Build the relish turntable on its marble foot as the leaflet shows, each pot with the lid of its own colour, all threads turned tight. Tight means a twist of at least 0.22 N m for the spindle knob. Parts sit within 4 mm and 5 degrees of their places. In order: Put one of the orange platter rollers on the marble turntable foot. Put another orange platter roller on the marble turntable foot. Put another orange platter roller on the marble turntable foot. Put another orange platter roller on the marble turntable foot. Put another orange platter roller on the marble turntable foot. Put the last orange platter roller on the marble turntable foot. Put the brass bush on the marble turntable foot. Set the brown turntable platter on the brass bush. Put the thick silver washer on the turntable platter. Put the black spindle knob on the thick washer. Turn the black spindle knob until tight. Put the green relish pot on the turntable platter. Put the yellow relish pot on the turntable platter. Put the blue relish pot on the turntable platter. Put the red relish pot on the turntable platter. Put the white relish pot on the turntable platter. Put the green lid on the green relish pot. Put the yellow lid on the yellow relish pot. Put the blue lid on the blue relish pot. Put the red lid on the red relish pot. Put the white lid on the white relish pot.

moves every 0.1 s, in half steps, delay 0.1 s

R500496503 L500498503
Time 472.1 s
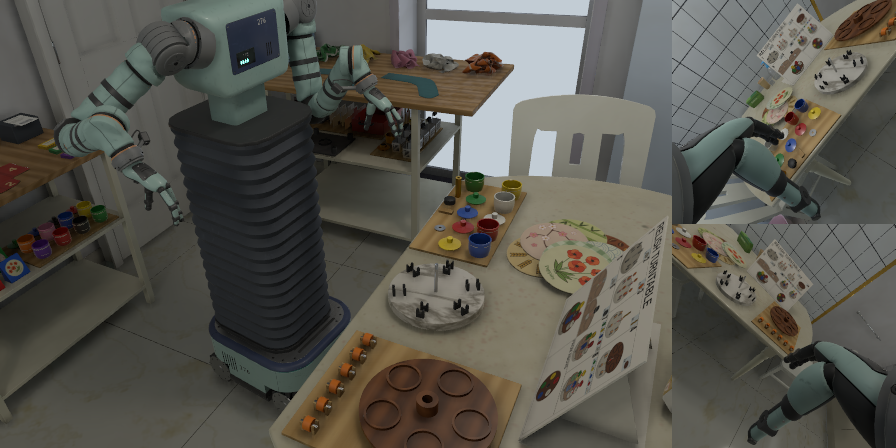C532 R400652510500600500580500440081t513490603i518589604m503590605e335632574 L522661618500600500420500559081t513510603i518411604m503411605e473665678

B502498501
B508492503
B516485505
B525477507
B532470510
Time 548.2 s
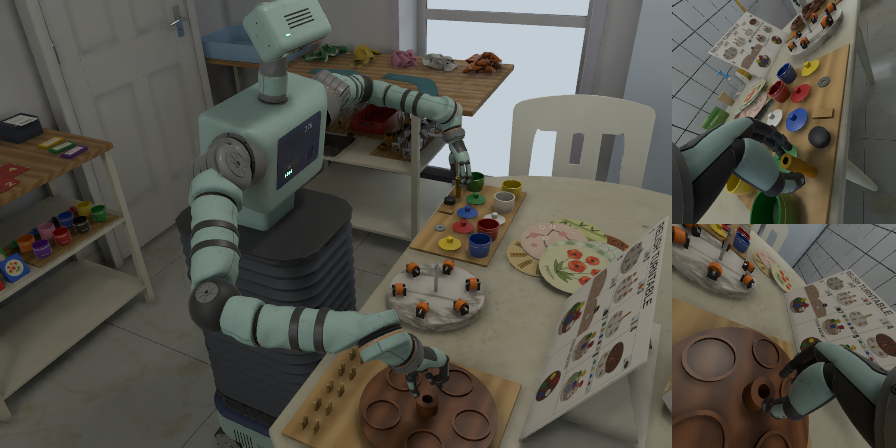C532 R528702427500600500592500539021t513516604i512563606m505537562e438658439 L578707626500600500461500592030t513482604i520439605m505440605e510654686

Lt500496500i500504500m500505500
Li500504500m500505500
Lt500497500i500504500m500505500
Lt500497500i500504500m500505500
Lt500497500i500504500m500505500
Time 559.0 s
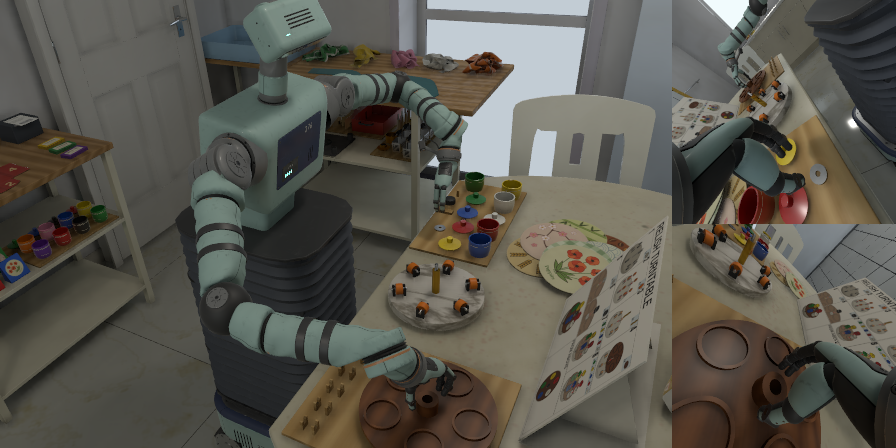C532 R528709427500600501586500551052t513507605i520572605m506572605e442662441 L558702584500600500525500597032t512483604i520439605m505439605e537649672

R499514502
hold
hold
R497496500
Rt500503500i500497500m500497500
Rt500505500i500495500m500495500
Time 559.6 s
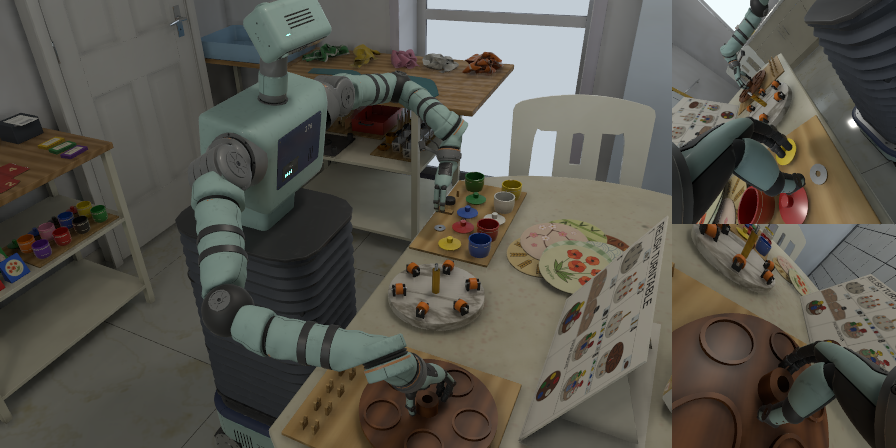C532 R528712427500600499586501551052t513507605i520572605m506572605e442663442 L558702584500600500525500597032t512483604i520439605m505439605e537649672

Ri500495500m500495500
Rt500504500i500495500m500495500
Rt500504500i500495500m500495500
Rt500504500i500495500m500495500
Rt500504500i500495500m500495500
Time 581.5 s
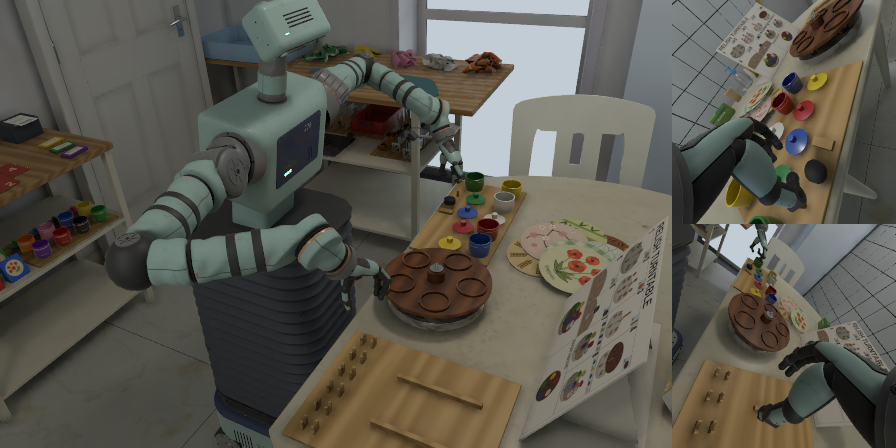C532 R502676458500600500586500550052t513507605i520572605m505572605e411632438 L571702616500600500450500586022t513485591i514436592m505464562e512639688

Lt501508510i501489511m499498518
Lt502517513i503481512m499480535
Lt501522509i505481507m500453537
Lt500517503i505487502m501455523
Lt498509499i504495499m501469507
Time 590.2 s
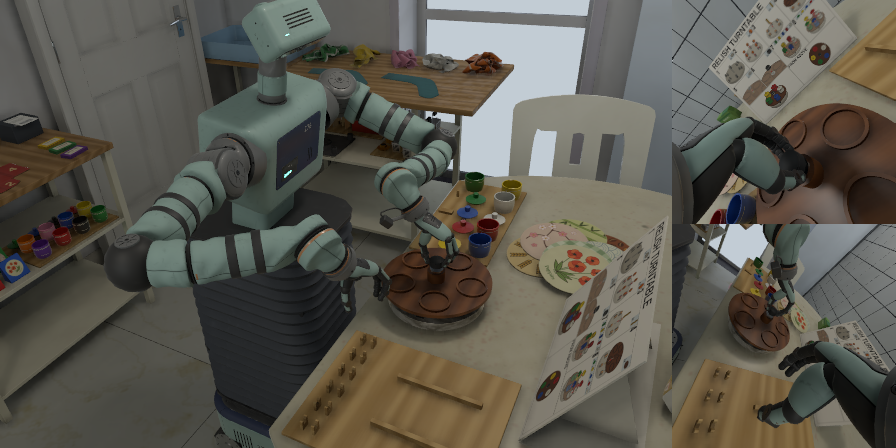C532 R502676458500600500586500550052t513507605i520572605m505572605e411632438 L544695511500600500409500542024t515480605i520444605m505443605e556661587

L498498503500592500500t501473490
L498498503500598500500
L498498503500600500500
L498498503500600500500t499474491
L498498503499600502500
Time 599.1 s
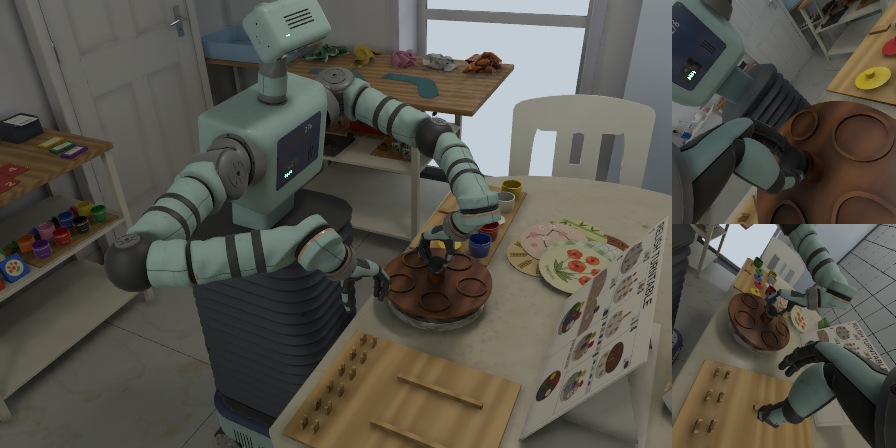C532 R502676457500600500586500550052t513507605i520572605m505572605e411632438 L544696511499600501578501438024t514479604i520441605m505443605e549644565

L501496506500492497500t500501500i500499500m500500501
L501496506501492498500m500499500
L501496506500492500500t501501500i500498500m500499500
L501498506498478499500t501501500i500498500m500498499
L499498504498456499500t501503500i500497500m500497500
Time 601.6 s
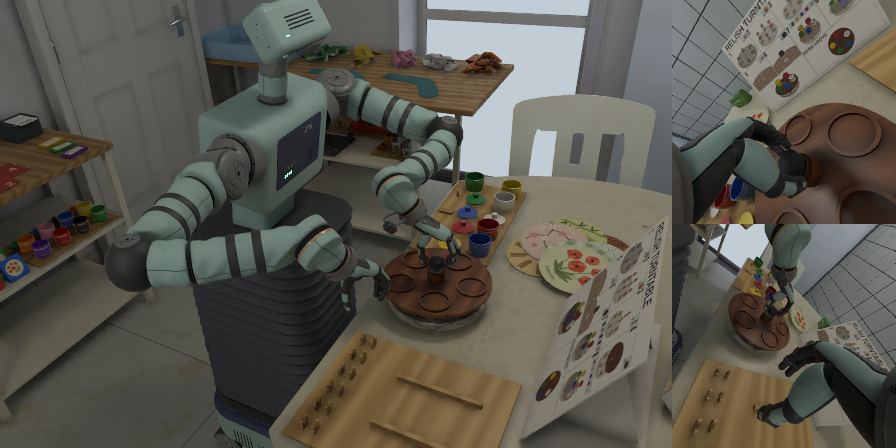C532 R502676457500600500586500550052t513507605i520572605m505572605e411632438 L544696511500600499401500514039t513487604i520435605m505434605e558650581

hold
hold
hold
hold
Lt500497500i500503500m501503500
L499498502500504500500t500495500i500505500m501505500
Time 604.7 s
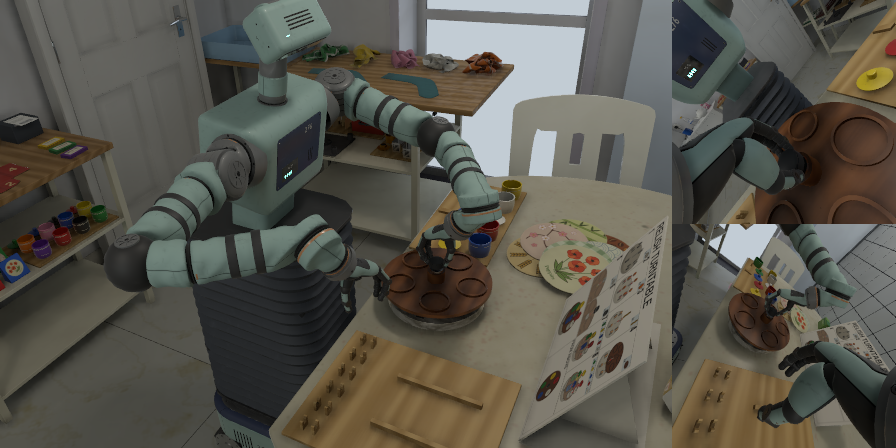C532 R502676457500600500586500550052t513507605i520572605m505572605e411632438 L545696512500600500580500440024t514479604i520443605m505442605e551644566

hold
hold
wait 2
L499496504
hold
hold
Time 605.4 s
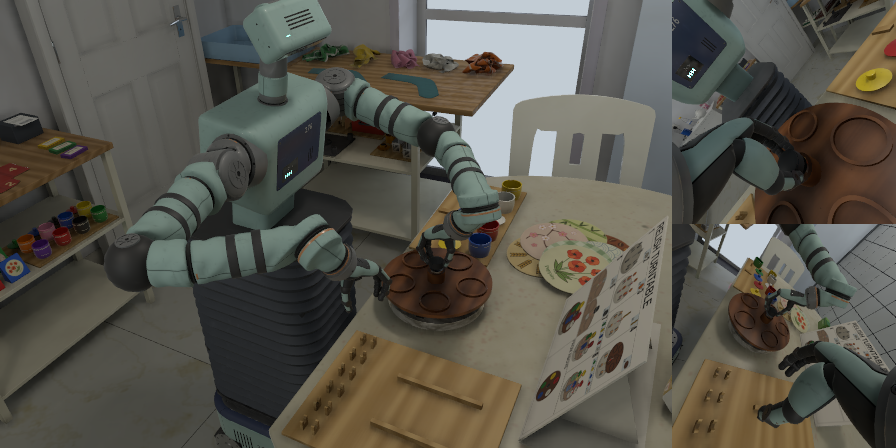C532 R502676458500600500586500550052t513507605i520572605m505572605e411632438 L545696512500600501580500440025t513480604i520443605m505442606e551644566

L499496504500498500500t500491498i499504499m500505498
L499496504500496500500t501500500i500500501m500501500
L499496504500496500500t500501500i500499500m500499500
L499498504498492499500t500501500i500498500m500498500
L498498503498470499500t500501500m500498500
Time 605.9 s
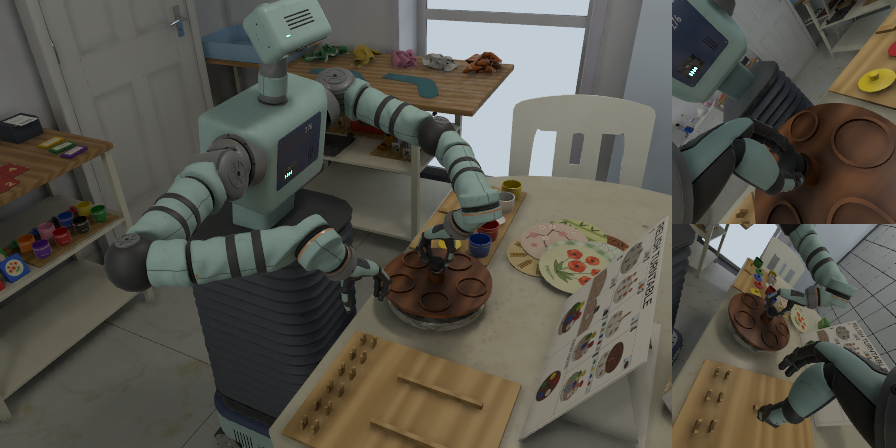C532 R502676458500600500586500550052t513507605i520572605m505572605e411632438 L545696512500600501581500442028t512482605i520442606m505440606e551644566

L498496503500446500500t500502500i500497500m500497500
L498498503499422502500t501505500i500494500m500495500
L498498503499404502500
L499498504499398502500
L498498503497396500500t500501500
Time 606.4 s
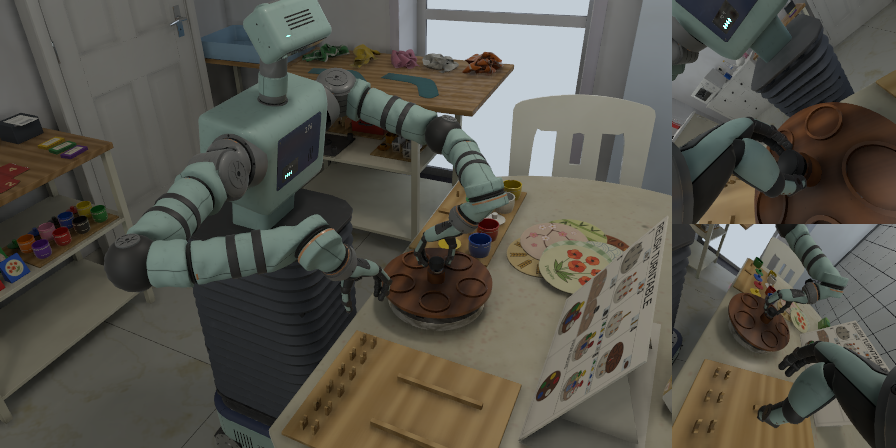C532 R502676458500600500586500550052t513507605i520572605m505572605e411632438 L544696512500600501600500496038t513486605i520436606m505435606e558649580

L499496502498396499500
L499496502499396502500
L499498502499396502500
L499498502498396499500m500501500
L499498502497396500500
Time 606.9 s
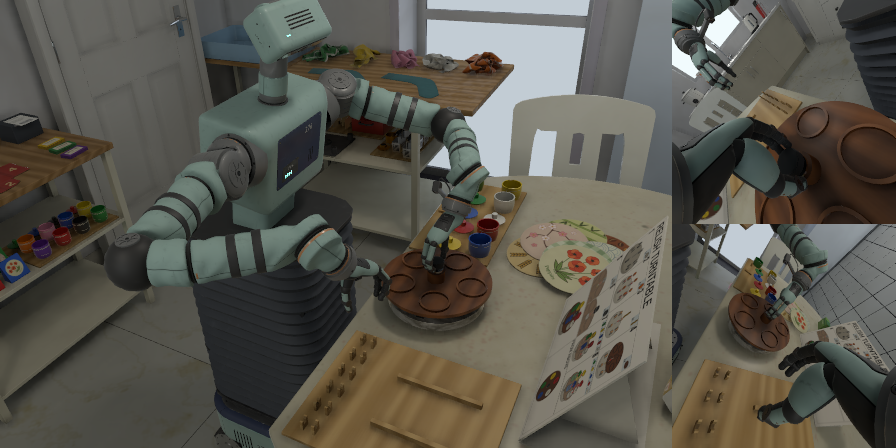C532 R502676458500600500586500550052t513507605i520572605m505572605e410632438 L544696512500600501557499582040t513487605i520435606m505434606e564652602

L498496503497398500500
L498496503500398500500e494512491
L500496500498396499500
L500496500498394499500
L500498503498394499500
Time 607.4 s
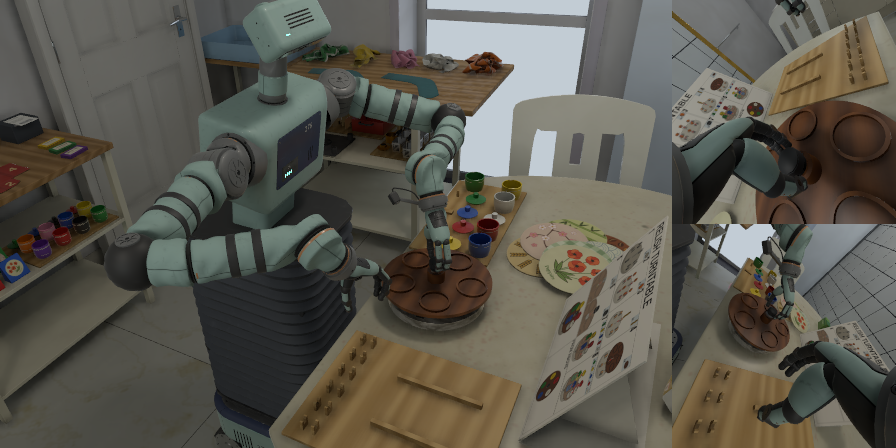C532 R502676458500600500586500550052t513507605i520572605m505572605e411632438 L544696512499600501464499593039t513487605i520435606m505435606e564652603

L500496503498396499500
L499496502501398498500e480484413
L499496502501414498500
L499496502502434497500
L500496503501462498500
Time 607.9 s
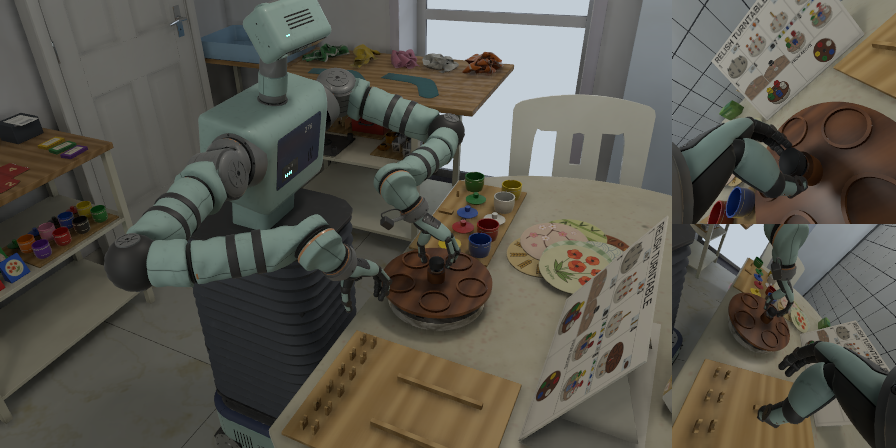C532 R502676457500600500586500550052t513507605i520572605m505572605e411632438 L544696512499600499403500526039t513487605i520435606m505435606e559650583

hold
hold
hold
L498496503500502500500t500497500i500504500m500504500
L498496503500504500500t500495500i500506500m500506500
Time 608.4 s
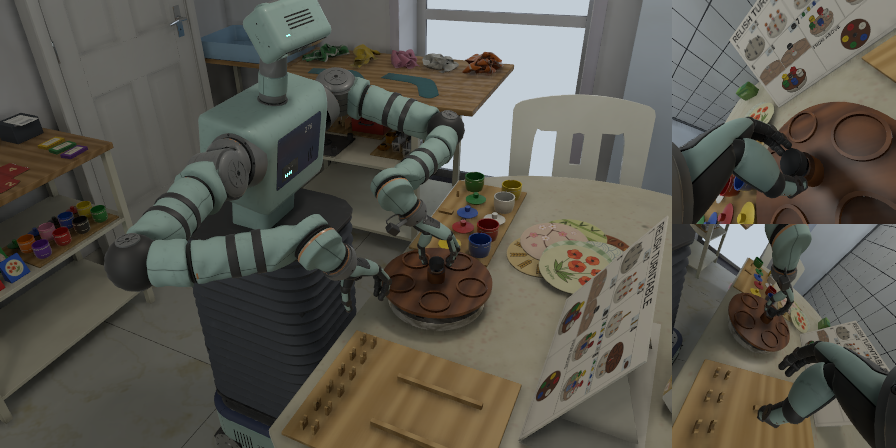C532 R502676458500600500586500550052t513507605i520572605m505572605e411632438 L544696512500600499400500509039t513487605i520435606m505435606e558646579

L499498502500504500500t500495500i500506500m500506500
L499498502500508500500t500495500i500507500m500506500
L498498503500530500500t500496500i500507500m500506500
L499498504500554500500t500496499i499504499m500503499
L498498503502578501500t501486496i498508497m500507496
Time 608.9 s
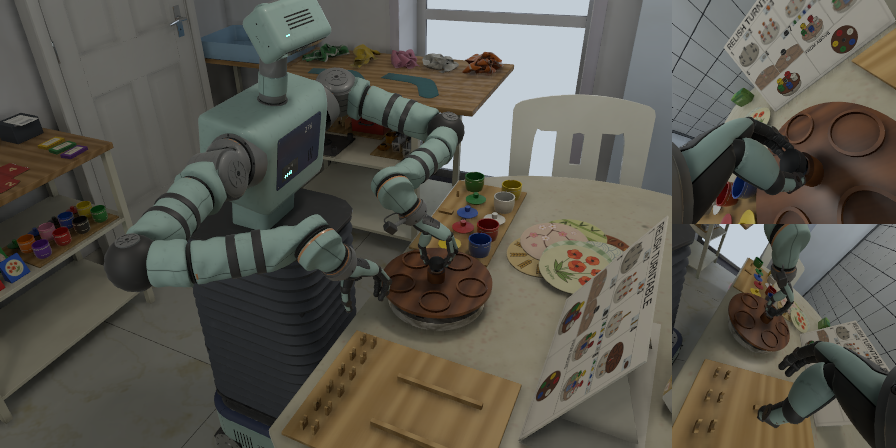C532 R502676457500600500586500550052t513507605i520572605m505572605e411632438 L544696512500600500402500521027t513482605i521442606m505442606e559649582

L498498503502596501500t502477493i498513496m499511495
L498498503499604502500t502475491i498515495m499513494
L498498503497606500500t502475492i498517495m500513495
L498498503497606500500
L496498505499606502500t502476492
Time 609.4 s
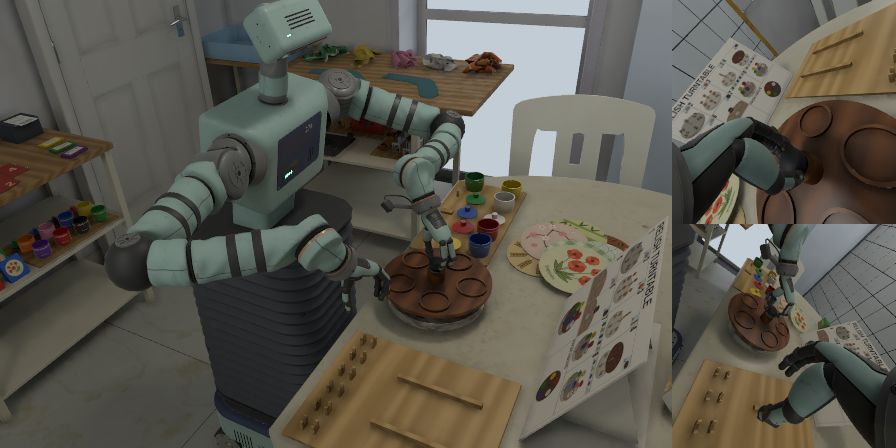C532 R502676458500600500586500550052t513507605i520572605m505572605e410632438 L545696512500600501454499589024t513479604i520441606m505443605e563654601

L495498504500606500500
L496498505500604500500
L498496506500604503500
L496498505500604503500
L496498505499604502500
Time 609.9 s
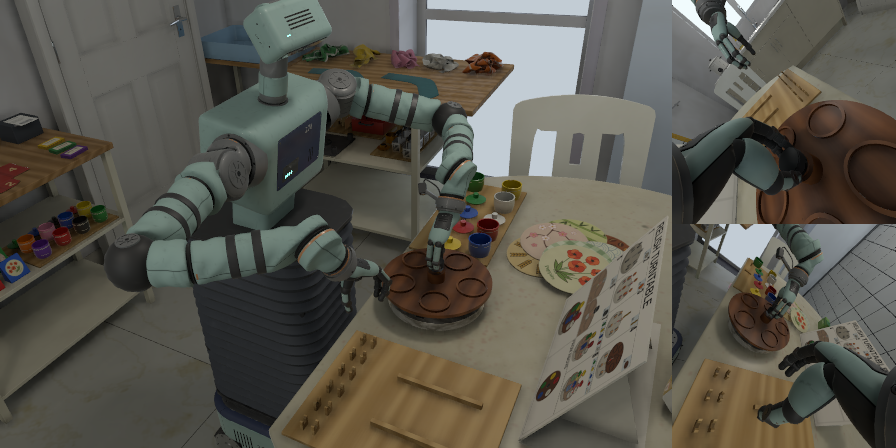C532 R502676457500600500586500550052t513507605i520572605m505572605e410632438 L545696512500600501549499587024t511478604i520442606m505442605e565650603

L498496506500606500500
L498496506500606500500t506476492m499515494
L498496506502604501500
L498496506501604498500
L498496506501602498500
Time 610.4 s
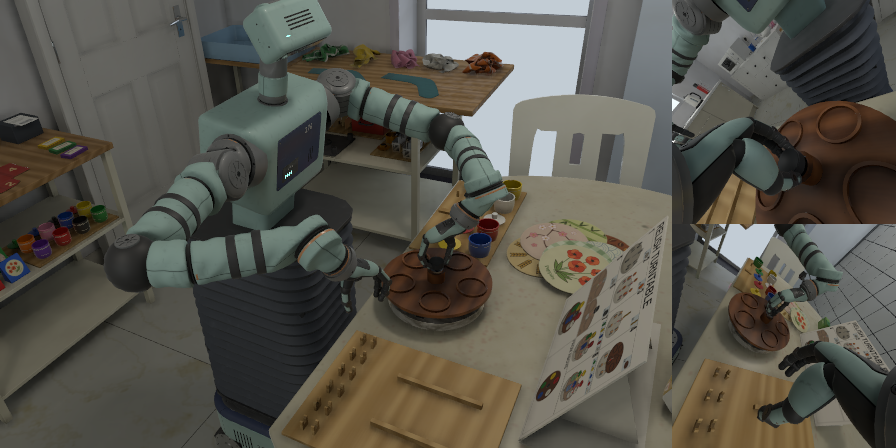C532 R502676457500600500586500550052t513507605i520572605m505572605e410632438 L544696512499600500600501506024t510479604i520442606m505443605e559649582

L500496507501588498500t507475491
L501496506500568500500
L501496506500538500500
hold
L502496507501502498500m500512495
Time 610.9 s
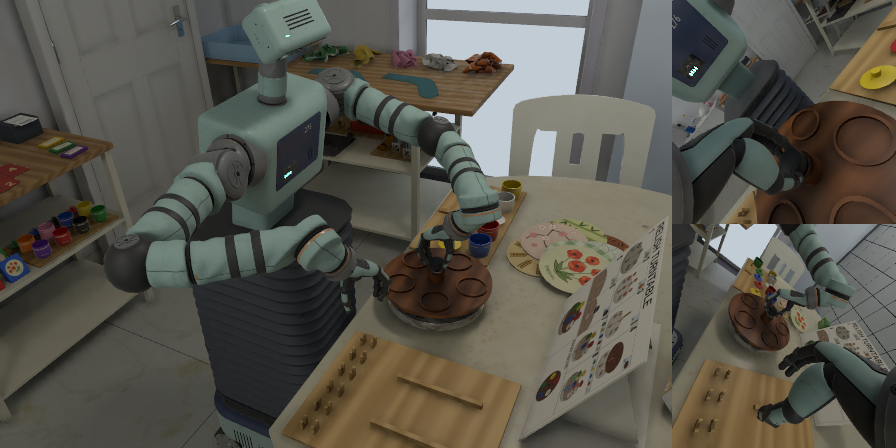C532 R502676457500600500586500550052t513507605i520572605m505572605e411632438 L544696511499600500580501441024t512480604i520443606m504444605e551644566

hold
L499496504500500500500
hold
hold
hold
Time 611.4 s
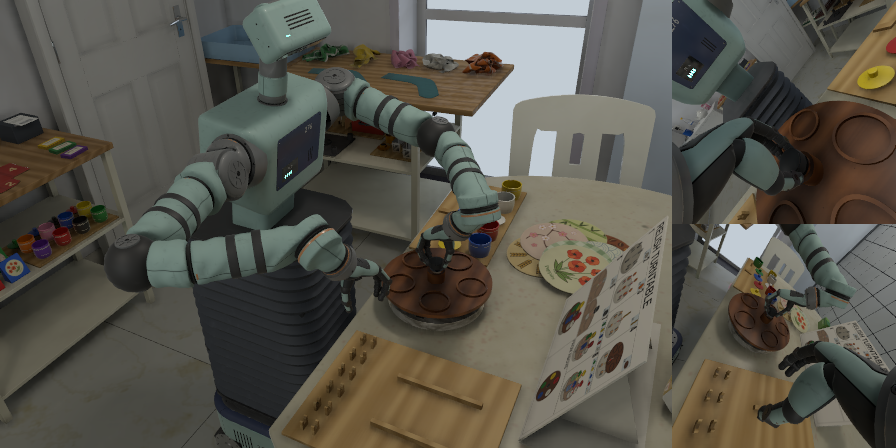C532 R502676458500600500586500550052t513507605i520572605m505572605e411632438 L544696511499600500580501440024t512480604i520443606m504445605e550644566

L498496503
hold
L499496504
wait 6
L501496506500498500500t503485496i499509498m500506498
L502496507501496498500t500499500i500501500m500501500
L502496507501494498500t500501500i500499500m500499500
L501496506500490500500t501501500i500498500m500499500
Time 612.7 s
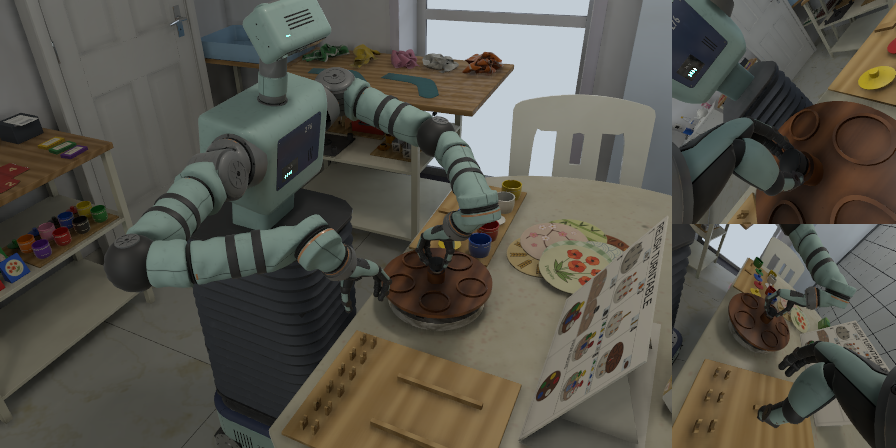C532 R502676457500600500586500550052t513507605i520572605m505572605e411632438 L544696512500600500581500441025t512481604i520442606m504444606e550644566

L501498506500470500500t501501500i500498500m500498500
L501498506498446499500t501502500i500497500
L499498504498422499500t501506499i500494499m500493499
L498496503500404500500t502505500m501492499
L499496502499396502500t501502500m501494500
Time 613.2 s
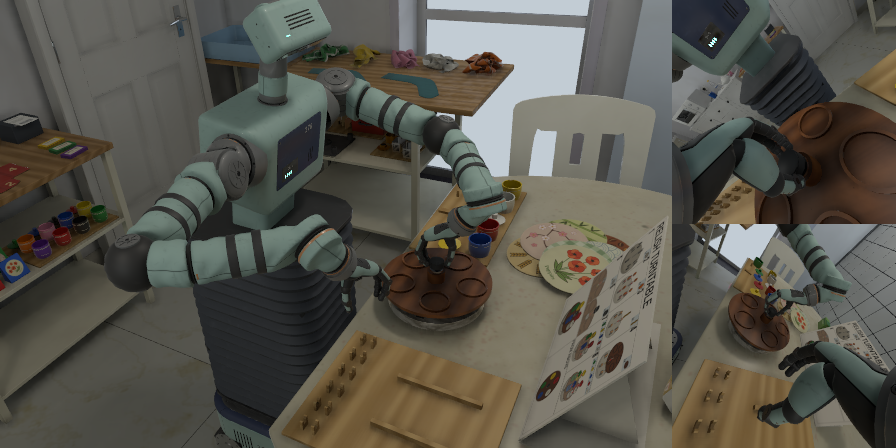C532 R502676458500600500586500550052t513507605i520572605m505572605e411632438 L544696512501600500597499476034t512485604i520438606m504440606e556647575

L499498502499396502500m501498500
L499498502499396502500
L499496502497394500500t500499500m500501500
L500496503497394500500m500501500
L499498504499396502500
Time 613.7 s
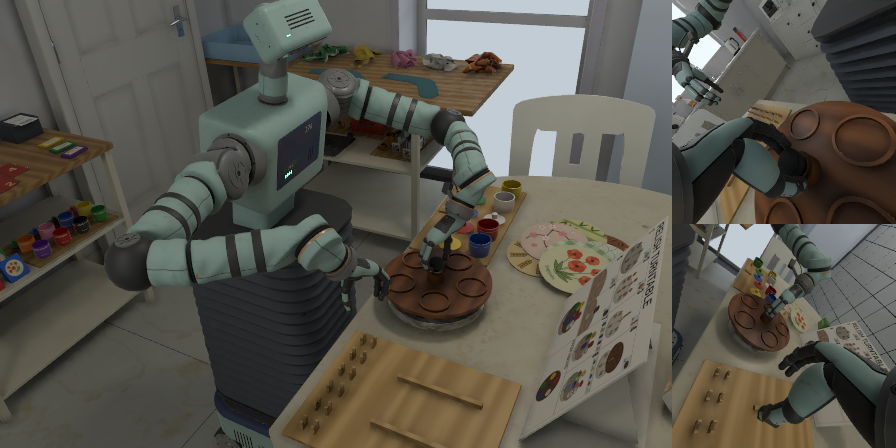C532 R502676458500600500586500550052t513507605i520572605m505572605e410632438 L544696512501600501573499568040t513487604i520435605m505434605e563652598

L498496503497396500500
L497496500497396500500
L497496500497396500500
L499496502498396499500
L502496501500396500500
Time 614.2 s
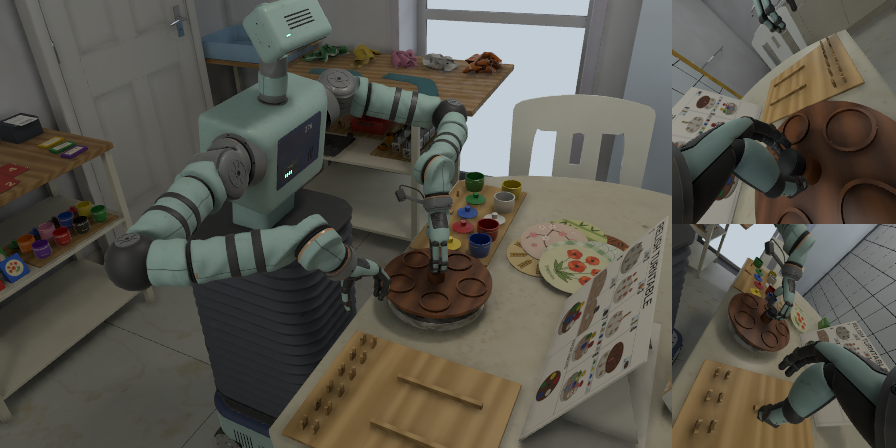C532 R502676458500600500586500550052t513507605i520572605m505572605e411632438 L544696512500600500482499598039t513487604i520435605m505435605e565649605

L502496501500396500500
L499496502500396497500
L499498502501398498500
L499496502501412498500
L499496502502434497500
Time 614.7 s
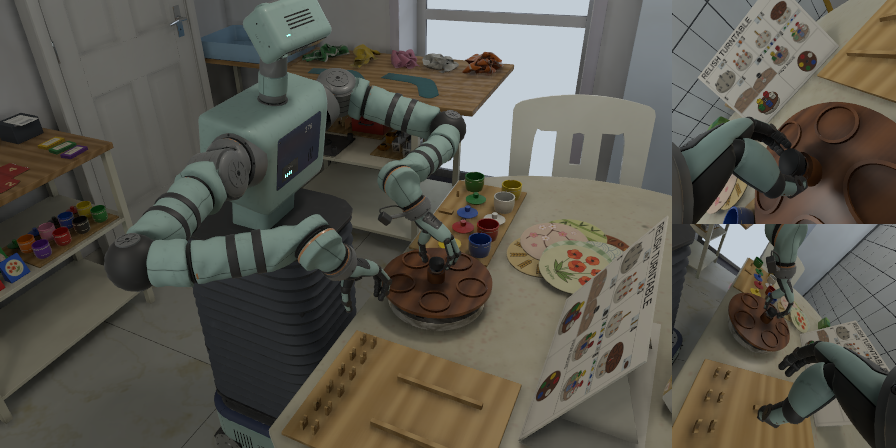C532 R502676458500600500586500550052t513507605i520572605m505572605e411632438 L544696512499600499408499540039t513487604i520435605m505435605e561649587

L500496503501462498500
L499496504
hold
hold
L499496502500502500500t500498500i500502500m500503500
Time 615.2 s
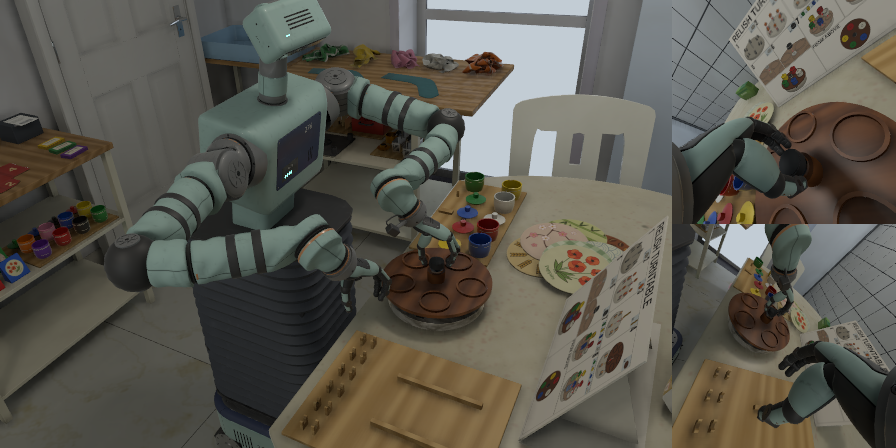C532 R502676458500600500586500550052t513507605i520572605m505572605e411632438 L544696512500600499400500509039t513487604i520435605m505435605e558644578

L499496502500504500500t500495500i500505500m500505500
L499498502500506500500m500505500
L498498503500510500500t500496500i500504500m500505500
L499496504500530500500t500496500i500504500m500505500
L499496504500554500500i500504500m501500500
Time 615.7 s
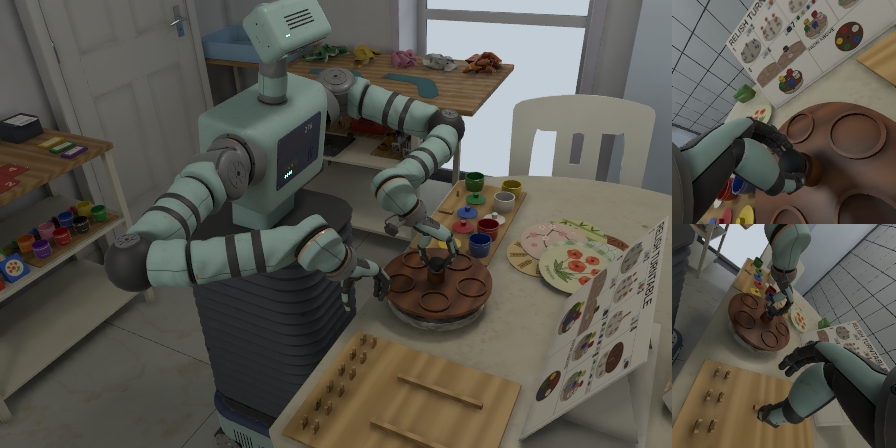C532 R502676457500600500586500550052t513507605i520572605m505572605e411632438 L544696512500600500401500514030t513482604i520439605m505440605e559645579

L498498503500578500500t499500500i499499500m500501499
L498498503500594500500t499491498i499503499m500506498
L499498504500602500500t500481494i499508498m499511496
L498498503499606502500t502474491i499513497m500514495
L498498503499606502500
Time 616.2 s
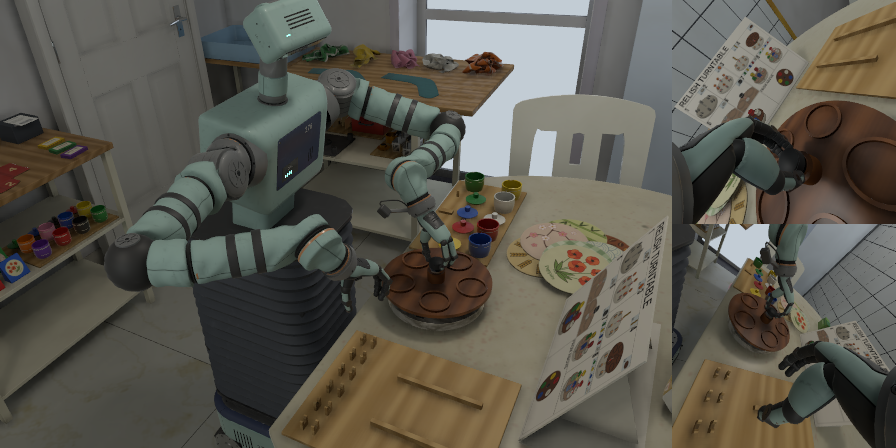C532 R502676458500600500586500550052t513507605i520572605m505572605e411632438 L544696512500600501437499578026t514480604i520441605m505441605e563653597

L498498503499604502500t501476492i498513497m500514495
L498498503499604502500
L496498505499604502500t502476492
L496498505500604500500
L498498503502604501500
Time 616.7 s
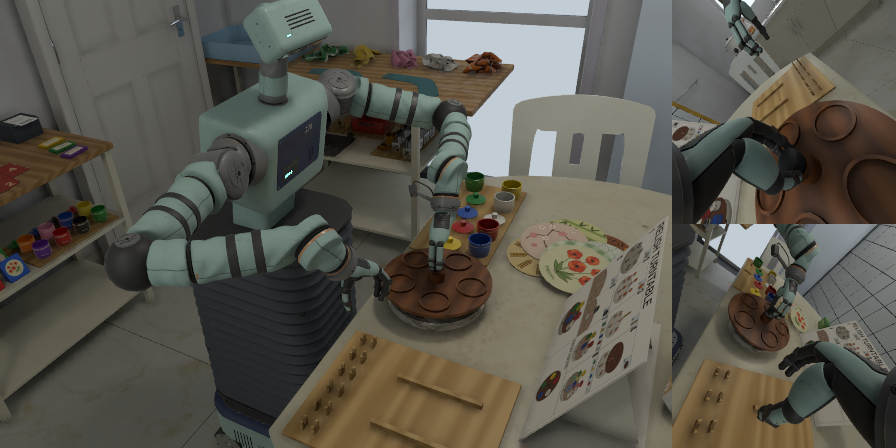C532 R502676457500600500586500550052t513507605i520572605m505572605e410632438 L544696512500600500532500595025t512479604i520441605m505441605e565649605

L496498505502604501500
L496496505500604500500
L498496506500606500500
L498498506500606500500
L498498506501606498500
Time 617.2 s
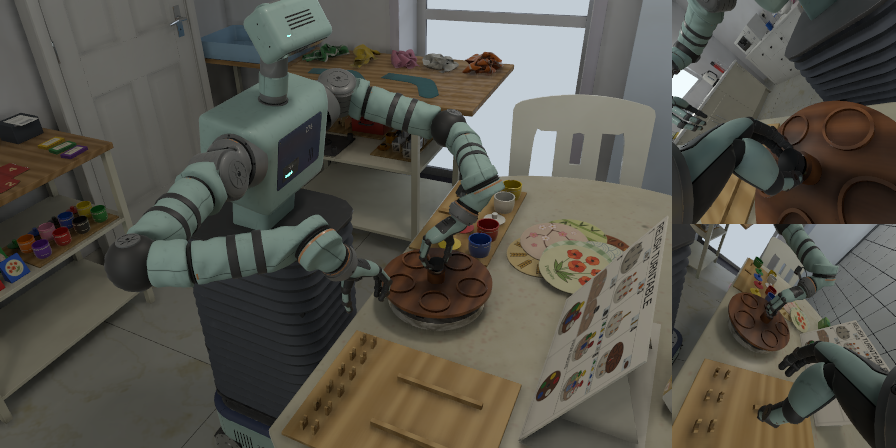C532 R502676457500600500586500550052t513507605i520572605m505572605e410632438 L545696512500600500597500526025t511479604i520441605m505442605e561649587

L498496506502602497500
L498496506501586498500t505475491
L500496507501566498500
L500496507502538497500
L500496507502514497500
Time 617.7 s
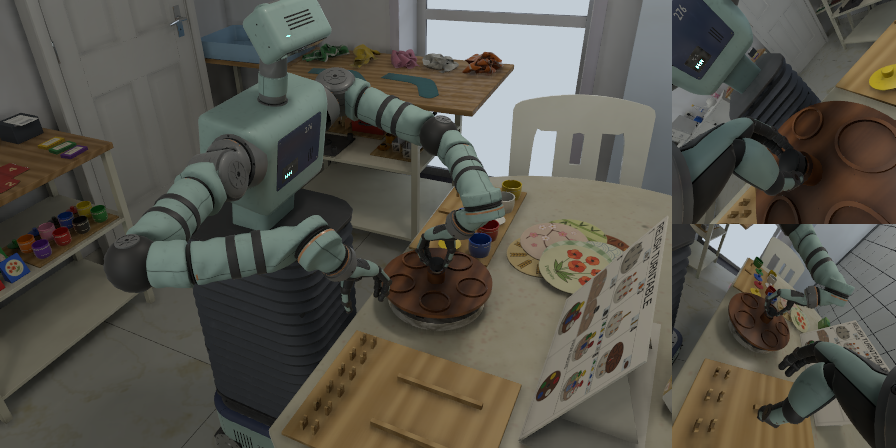C532 R502676457500600500586500550052t513507605i520572605m505572605e411632438 L544696512499600500583501445025t512480604i520442605m505443605e552644568

hold
hold
L499496504500500500500
hold
hold
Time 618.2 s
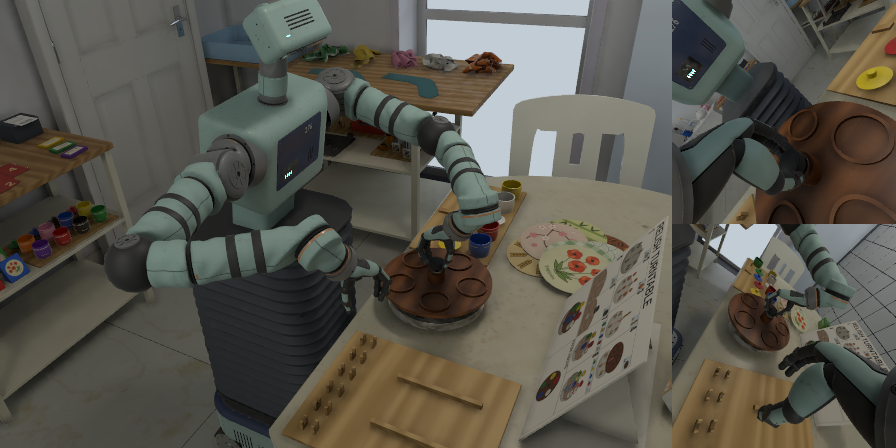C532 R502676457500600500586500550052t513507605i520572605m505572605e411632438 L544696511499600500580501439025t513480604i520442605m505443605e550644566

hold
L498496503500500500500
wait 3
L498496503500500500500
hold
hold
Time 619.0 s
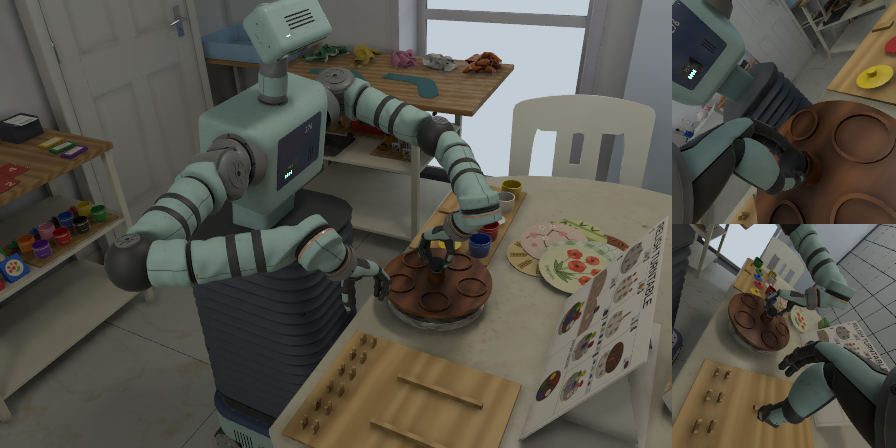C532 R502676458500600500586500550052t513507605i520572605m505572605e411632438 L544696511498600500579501439025t514480604i520442605m505443605e550644566

hold
L500496507500498497500t502479494i499509498m500509497
L501496508501494496500t500492498i500504499m500504499
L501496508501494498500t501500500i500499500m500499500
L501496508500490500500t501501500i500499500
L502498507500470500500t501501500i500498500m500498500
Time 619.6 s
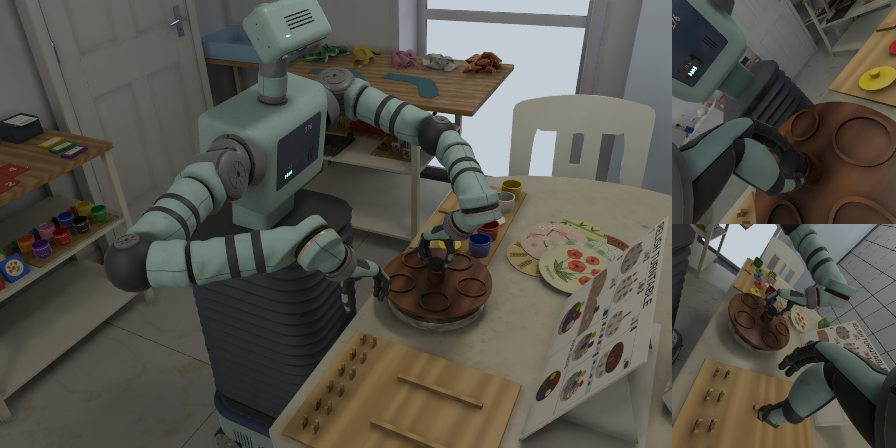C532 R502676457500600500586500550052t513507605i520572605m505572605e410632438 L544696512500600500582500442028t513483604i520442605m505442605e551644566

L501498506500446500500t501501500i500497500m500498500
L499498504500422500500t501504500i500494500m500495500
L499498502500404500500t500504500m500494500
L499498502500398500500m500496500
L500496503498396499500t499501500
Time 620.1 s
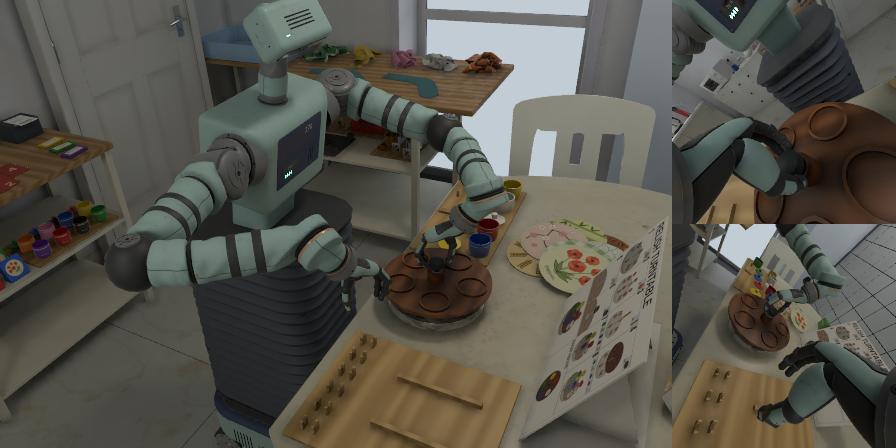C532 R502676458500600500586500550052t513507605i520572605m505572605e411632438 L544696512500600501600500506038t514486604i520436605m505436605e558648579

L500496503498396499500
L499498502497396500500
L499498502497394500500
L500496503497394500500
L499498504499396502500
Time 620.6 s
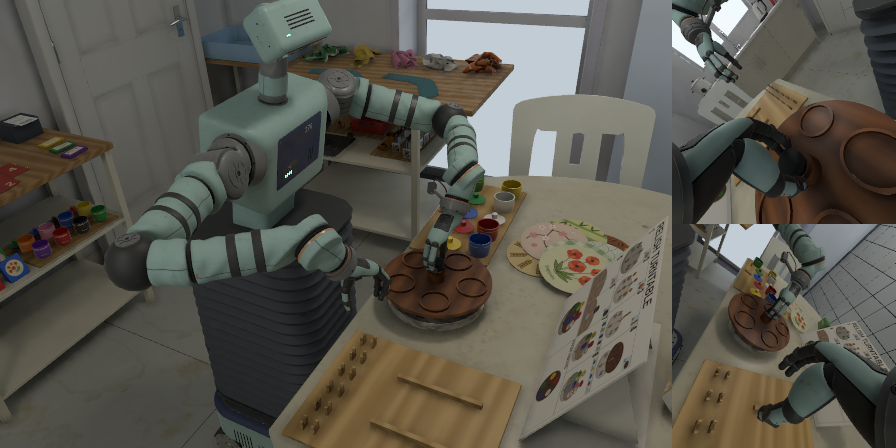C532 R502676458500600500586500550052t513507605i520572605m505572605e410632438 L544696512501600501558499582039t513487604i520435605m505435605e564650602

L498498503499398502500
L499496502498396499500
L499496502498396499500
L500496500498396499500
L500496500498396499500
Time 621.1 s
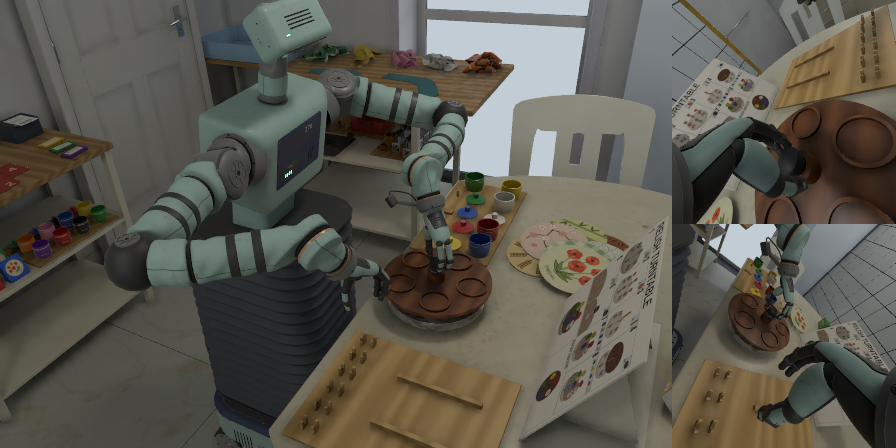C532 R502676458500600500586500550052t513507605i520572605m505572605e411632438 L544696512499600500455499589039t513487604i520435605m505435605e565648603

L500496503500396497500
L500496503501398498500
L499496502501412498500
L499496502502434497500
L499496504501462498500
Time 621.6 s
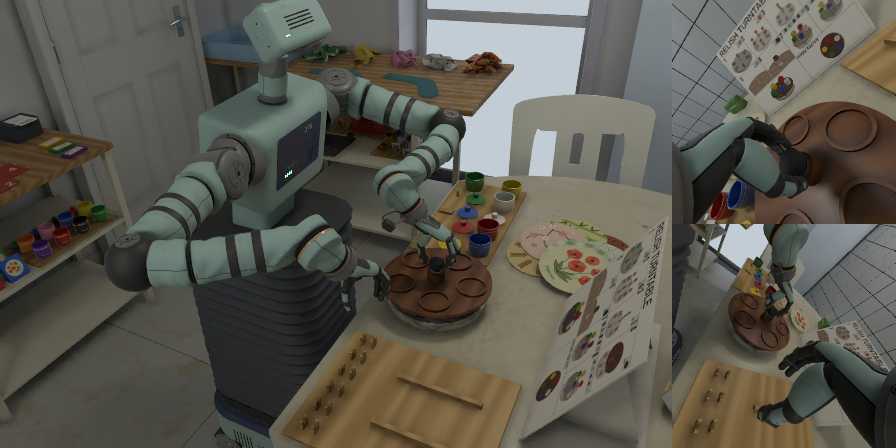C532 R502676457500600500586500550052t513507605i520572605m505572605e411632438 L544696512499600499402500520039t513487604i520435605m505435605e560647583

hold
hold
hold
L499496502500502500500t500497500i500503500m500503500
L499496502500504500500t500494500i500505500m500505500
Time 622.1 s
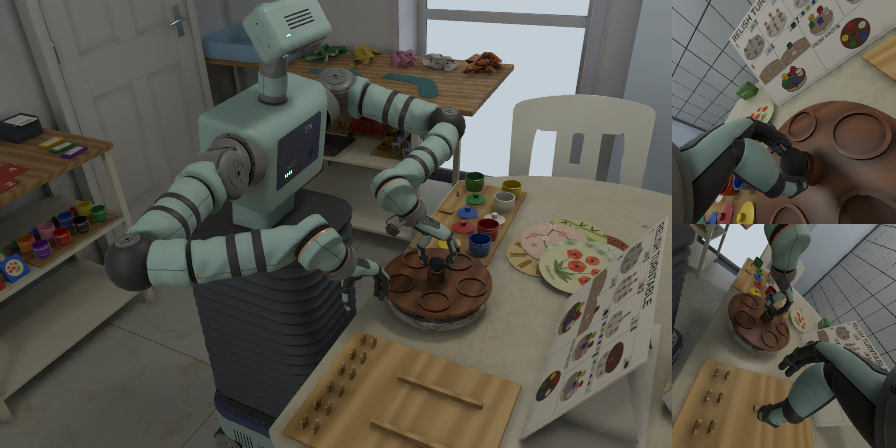C532 R502676458500600500586500550052t513507605i520572605m505572605e411632438 L544696512500600499400500509039t513487604i520435605m505435605e559643578

L499498502500506500500m500505500
L499498502500510500500t500495500i500505500m500505500
L499498504500530500500t500496500i500505500m500505500
L499498504500554500500t500499500i499500500m500501500
L498498503500578500500t500490498i499505499m500504498
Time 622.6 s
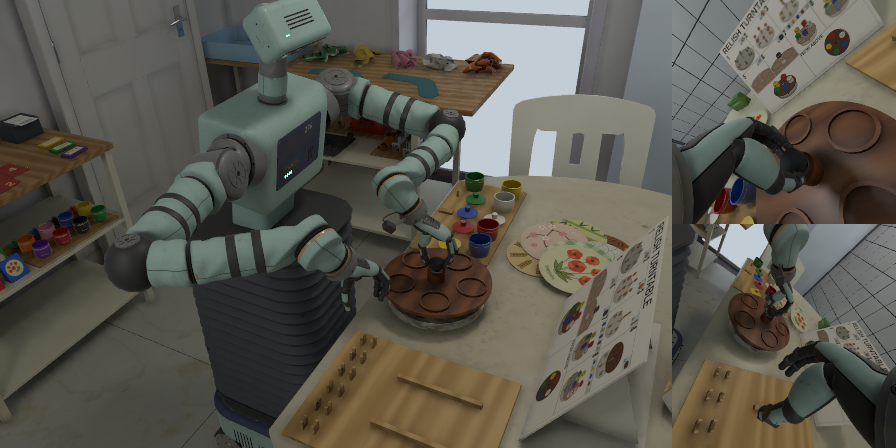C532 R502676457500600500586500550052t513507605i520572605m505572605e411632438 L544696512500600500404500527028t513482605i520440606m505441606e559646582

L498498503500594500500t501480494i499510497m500509496e519522579
L498498503500602500500t502474491i499514496m500513495
L498498503499606502500
L498498503499606502500t502475491i498516496m500514495
L498498503499604502500
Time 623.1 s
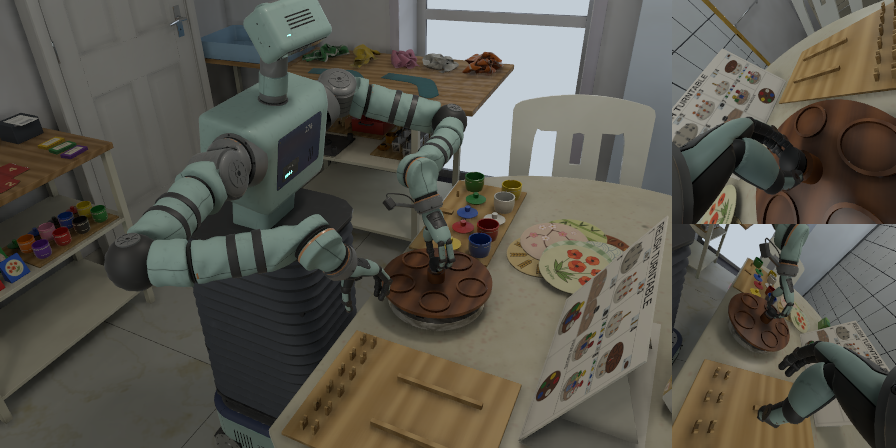C532 R502676458500600500586500550052t513507605i520572605m505572605e411632438 L545696512500600501464499593025t513478604i521440605m505441605e564650601

L498498503500604503500
L498498503502604501500
L498496503499604502500
L498496503499604502500
L496496505502604501500
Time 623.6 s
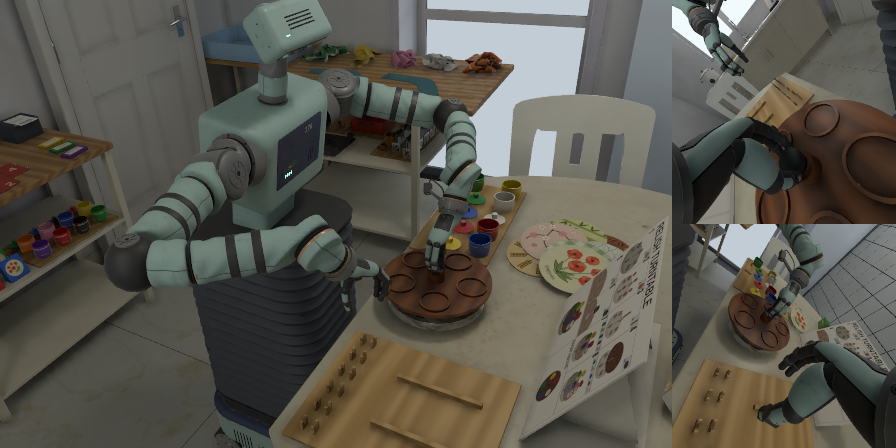C532 R502676457500600500586500550052t513507605i520572605m505572605e410632438 L545696512500600500558500582025t511478604i521441605m505441605e565647603

L496496505502604501500t506476491
L496496505500604500500
L498496506500606500500
L498496506501604498500
L498496506501600498500t508475491
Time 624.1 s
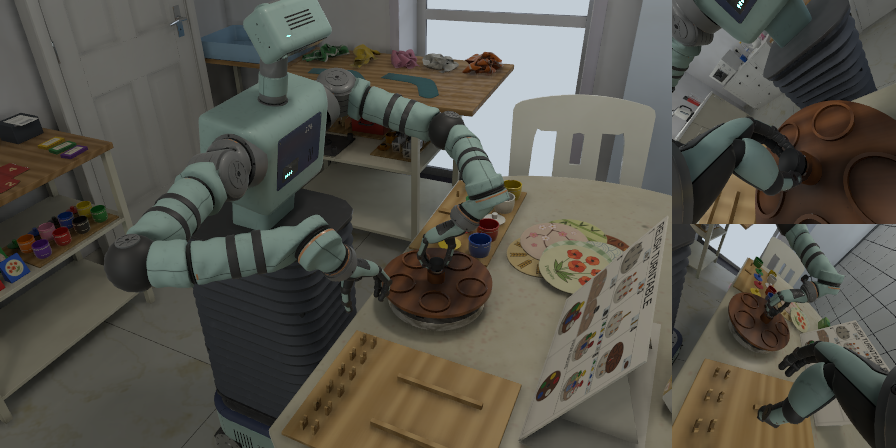C532 R502676457500600500586500550052t513507605i520572605m505572605e410632438 L544696511499600500600501496025t510479604i521442605m505442605e559647582

L500496507501586498500
L501496506501568498500
L501496506501538498500
L502496507500512497500
hold
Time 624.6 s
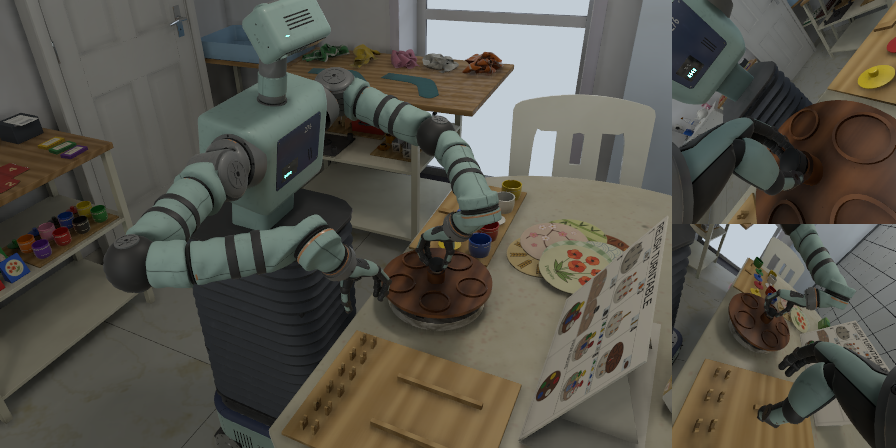C532 R502676457500600500586500550052t513507605i520572605m505572605e411632438 L544696511499600500580501440025t512480604i521442605m505443605e550643566

L502496507
L499496504500500500500
hold
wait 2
L498496503500500500500
hold
